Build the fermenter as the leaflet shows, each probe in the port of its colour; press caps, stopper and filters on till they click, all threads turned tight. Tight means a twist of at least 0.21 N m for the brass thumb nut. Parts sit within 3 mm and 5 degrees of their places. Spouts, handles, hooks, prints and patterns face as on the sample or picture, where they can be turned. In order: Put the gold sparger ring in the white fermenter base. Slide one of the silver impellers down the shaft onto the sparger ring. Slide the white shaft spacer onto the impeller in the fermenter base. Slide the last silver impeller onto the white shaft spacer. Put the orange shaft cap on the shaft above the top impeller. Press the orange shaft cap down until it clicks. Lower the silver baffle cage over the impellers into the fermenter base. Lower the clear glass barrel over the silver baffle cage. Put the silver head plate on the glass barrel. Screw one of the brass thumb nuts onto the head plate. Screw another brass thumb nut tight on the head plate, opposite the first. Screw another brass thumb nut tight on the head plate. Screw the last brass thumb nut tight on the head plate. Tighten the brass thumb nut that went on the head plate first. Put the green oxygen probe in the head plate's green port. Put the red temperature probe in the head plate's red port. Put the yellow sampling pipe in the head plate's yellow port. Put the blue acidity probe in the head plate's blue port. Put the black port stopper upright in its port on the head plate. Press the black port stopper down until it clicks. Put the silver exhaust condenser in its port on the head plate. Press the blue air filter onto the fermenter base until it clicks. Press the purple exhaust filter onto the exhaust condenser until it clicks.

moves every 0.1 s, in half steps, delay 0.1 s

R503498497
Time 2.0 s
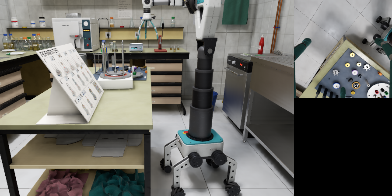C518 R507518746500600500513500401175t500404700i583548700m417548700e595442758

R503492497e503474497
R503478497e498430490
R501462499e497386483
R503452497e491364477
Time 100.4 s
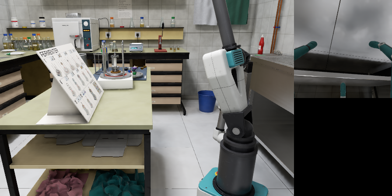C518 R684735596565575516515467593149t500419700i570540700m430541700e643594607

R501498499e513516535
Re513516532
Re510516527
Re509514523
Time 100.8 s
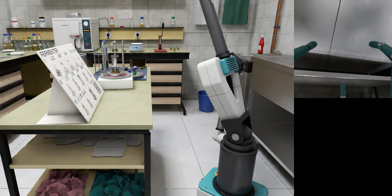C518 R684735595565575516515467593149t500419700i570540700m430541700e645596613

Re506512517
R501498499e504510513
R500500497e503510508
hold
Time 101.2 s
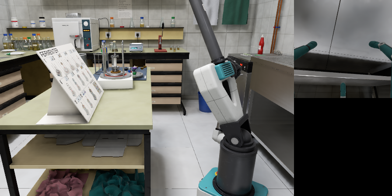C518 R684735595565575516515467593149t500419700i570540700m430541700e647597617

hold
hold
hold
R494500500504506504500
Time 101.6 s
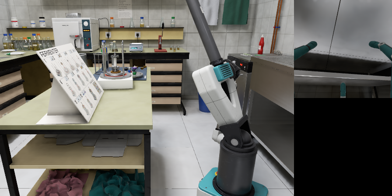C518 R684735596565575516515467593149t500419700i570540700m430541700e647598618

R484502502510514510500
R468506505523528522500
R449510506532542533500
R434514511540558545500
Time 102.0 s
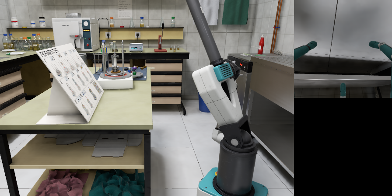C518 R682736596562577516522463590149t500419700i570540700m430541700e648597618

R421518512545570552500
R415520515545578555500
R414520514540582556500
R413520515536584557500
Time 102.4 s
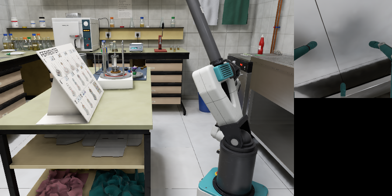C518 R669739598546587516561456565149t500419700i570540700m430541700e653593617

R413520515532586559500
R414522517525590558500e518494493
R415522515519590558500e517498491
R424520512512580551500e511502491
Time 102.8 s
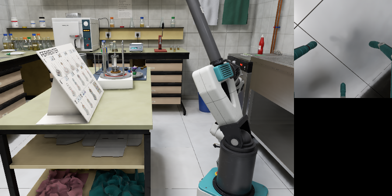C518 R653744601525596516594472520149t500419700i570540700m430541700e658591616

R435516509508570544500
R444514509505562538500
R444514509502562538500e532516470
R441516509501564540500e549526453
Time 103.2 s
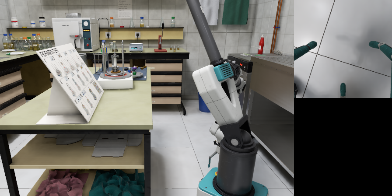C518 R640747603506599516597498477149t500419700i570540700m430541700e660591614

R437518511496570544500e559530440
R431520514492576548500e550536440
R421522518488584553500e543544436
R417524517481588554500e534550433
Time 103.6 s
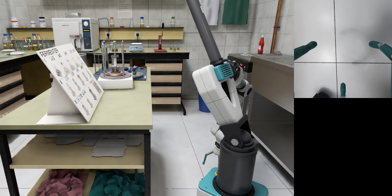C518 R629751604489598515580518442149t500419700i570540700m430541700e668595606

R414526514475590557500e520560433
R414524517470588557500
R414524520467586557500
R411524522463584556500
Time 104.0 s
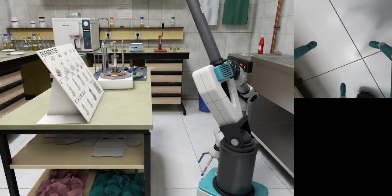C518 R614755607467593514535526410149t500419700i570540700m430541700e672603596

R411526520457582556500
R411526520451578556500
R413526515447574554500
R417524514446566550500
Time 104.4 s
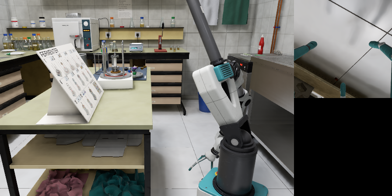C518 R598759610445582515483506402149t500419700i570540700m430541700e661612598

R425522511448556545500
R444516509459542533500
R462510505472528523500
R480504503483516512500
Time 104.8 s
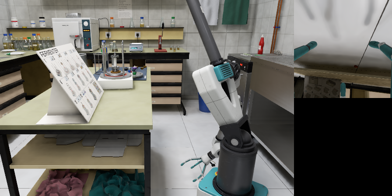C518 R585763613430570514455471415149t500419700i570540700m430541700e648622597

R493500499
hold
hold
hold
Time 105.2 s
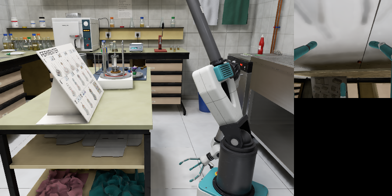C518 R582763613427567513451462421149t500419700i570540700m430541700e645625595

B501499500
B509493499
B521483497
B533474496
B537471496
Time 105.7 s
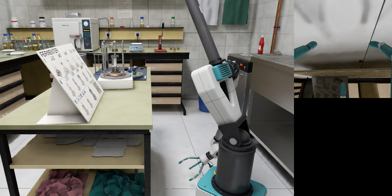C518 R582763617427567514451463421149t500419700i570540700m430541700e644625600

B532475496
R499496499 B521484497
hold
hold
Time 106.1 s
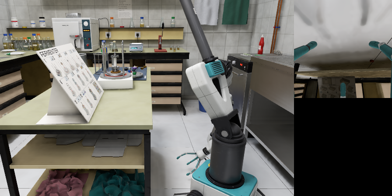C518 R580764634427567514450462422149t500419700i570540700m430541700e642625615

hold
hold
hold
hold
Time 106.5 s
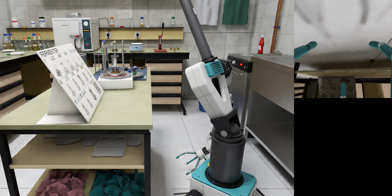C518 R579763634427567515450463422149t500419700i570540700m430541700e642624615

R500496500 B500500500
R499494501
Re509502511
Re519504521
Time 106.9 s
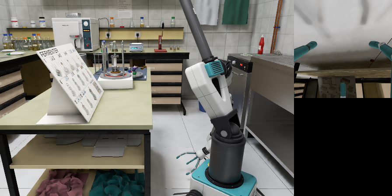C518 R580763634427567514450463422149t500419700i570540700m430541700e642625615

Re526508528
R499496499e526508528
R499496499e519508524
Re510508515
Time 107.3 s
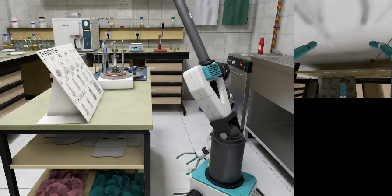C518 R580763634428567515450463422149t500419700i570540700m430541700e646625619

hold
hold
hold
hold
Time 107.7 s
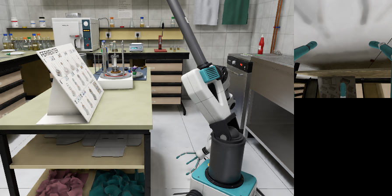C518 R579763634427567515450463422149t500419700i570540700m430541700e648625621

hold
R489496495506498500500
R472496489511494500500
R442494480521488501500
R416494471530480501500
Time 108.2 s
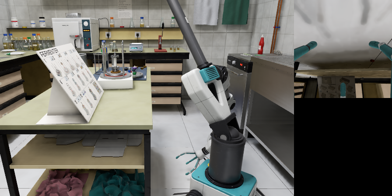C518 R578763633427567515451464421149t500419700i570540700m430541700e648626621

R392494465538476501500
R381492462542474499500
R376492461545476499500
R376492461545476499500
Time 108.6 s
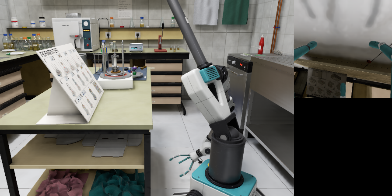C518 R562762629425563519461480410149t500419700i570540700m430541700e646631616

R376492461545476499500
R376492461547476498500
R376492461547476498500e452558434
R378492459547478498500
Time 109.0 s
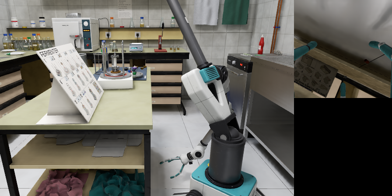C518 R542761623422559523474504404149t500419700i570540700m430541700e641639608

R378492459547478498500
R382494458545480497500
R395496451540484497500
R411500442531488497500
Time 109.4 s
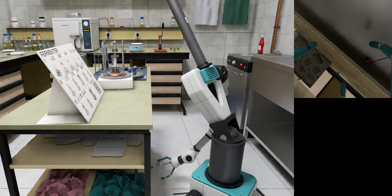C518 R522760617420553528486529405149t500419700i570540700m430541700e632648597

R434502436518492498500
R452506434511496500500
R467506437506498500500
R474508435
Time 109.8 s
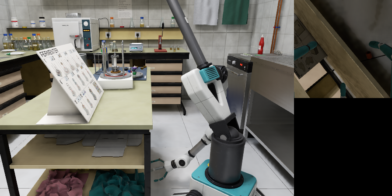C518 R509761608419550530492542410149t500419700i570540700m430541700e623653587

R478508437
R479506438
R484506445
R485504455
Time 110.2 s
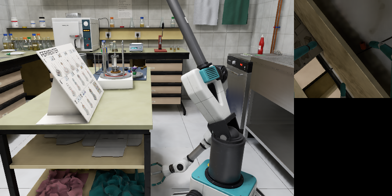C518 R505762598419550531493543410149t500419700i570540700m430541700e620655580

R490502470
hold
hold
hold
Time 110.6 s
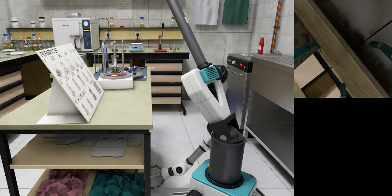C518 R503763592419550531493543410149t500419700i570540700m430541700e617656576

hold
hold
R489500503
R477504506
R463508509
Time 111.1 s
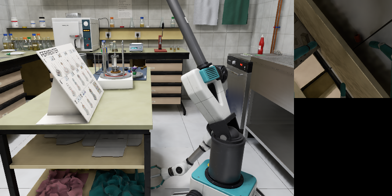C518 R502763592419550531493543410149t500419700i570540700m430541700e617656576

R456510511
R455508512
R456506511500502500500
R462502513500504500500
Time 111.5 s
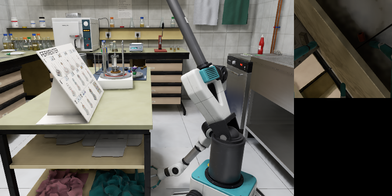C518 R495765594419550531493543410149t500419700i570540700m430541700e609657577

R466500512
R469500512500504500500
R473500510501504499500
hold
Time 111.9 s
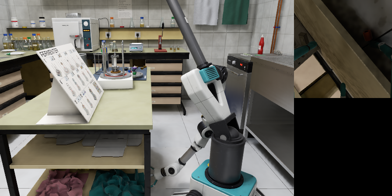C518 R490766596419549532491543410149t500419700i570540700m430541700e602657578

R492498503
R500498506500504500500
R504496510500508500500
R506496514500512500500
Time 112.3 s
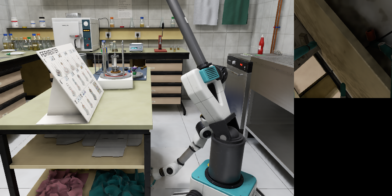C518 R488766597420550534489544411149t500419700i570540700m430541700e599657577

R510496515500514500500
R510496518500514500500
R513498518500514500500
R512496520500514500500
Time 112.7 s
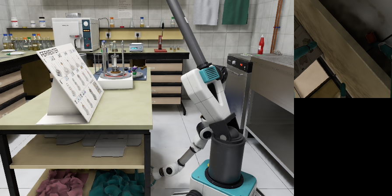C518 R490766600423550540483543412149t500419700i570540700m430541700e599657575

R513498518500514500500
R514498520500514500500
R514498517500514500500e498502479
R514496517500514500500
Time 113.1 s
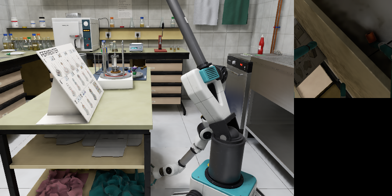C518 R492766604426550545476543413149t500419700i570540700m430541700e600658572

R516496515500516500500
R516496518501516499500
R517498517501516499500
R516498515500514500500
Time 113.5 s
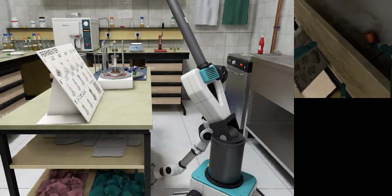C518 R495766607430550551469543415149t500419700i570540700m430541700e600658569

R516498515501514501500
R519498515501514501500
R517496514500514500500
R519496512500514500500
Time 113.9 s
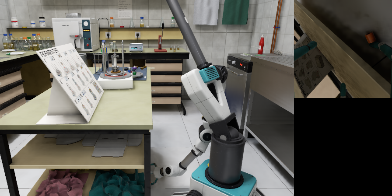C518 R498766610434550557462543418149t500419700i570540700m430541700e600658566

R519496512500514500500
R519498512501514499500
R514498511501512499500
R509498508
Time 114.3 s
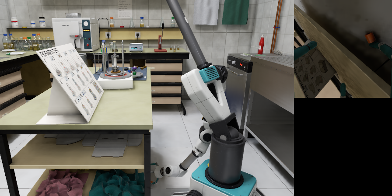C518 R501766612439550561456543421149t500419700i570540700m430541700e600658564

hold
R503496500
hold
hold
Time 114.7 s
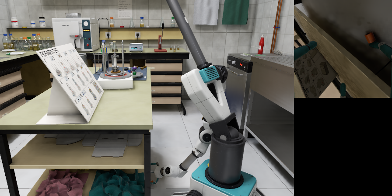C518 R502766613441550563454544422149t500419700i570540700m430541700e600658563

hold
hold
Re493500518
hold
R499498501e492498534
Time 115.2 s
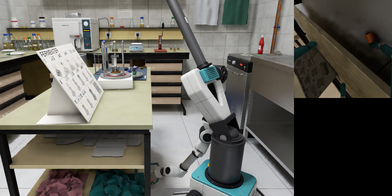C518 R502766613441550563454543422149t500419700i570540700m430541700e600658563

Re491498533
Re489498537
Re491496533
Re489496531
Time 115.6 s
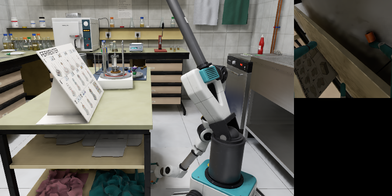C518 R502766613441550563454543422149t500419700i570540700m430541700e599658568

Re488496530
R506498503500502500500
R509496506500506500500
R514496511500510500500
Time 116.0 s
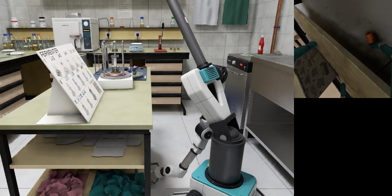C518 R502766613441550563454543423149t500419700i570540700m430541700e598657573

R519496515500514500500
R521498518500516500500
R524498518500518500500
R526496517500518500500
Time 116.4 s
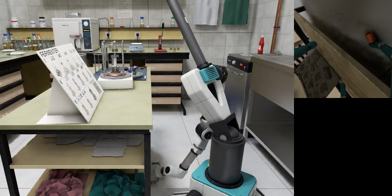C518 R506766616446550567448543426149t500419700i570540700m430541700e598657572

R526496517501518501500
R526496517501518501500
R526498517500518500500
R529498517500518500500
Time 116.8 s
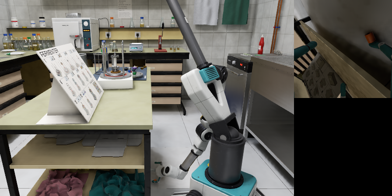C518 R510766619453550572441543432149t500419700i570540700m430541700e598658570

R529496517501516499500
R528496514501514499500
R527496515500514500500
R527496515500512500500
